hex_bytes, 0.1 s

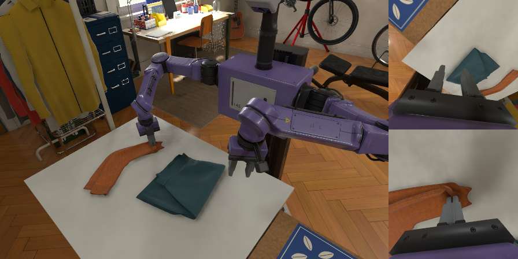R -237 738 883, 6 100 2, 93 -6 36, 3. L 106 534 494, -13 99 11, -99 -13 2, 40. Base. Camera 1567, -3 60 80, 100 5 0

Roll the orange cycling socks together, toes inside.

8027ED8067497F27F3FFF800800800800800800935800800800
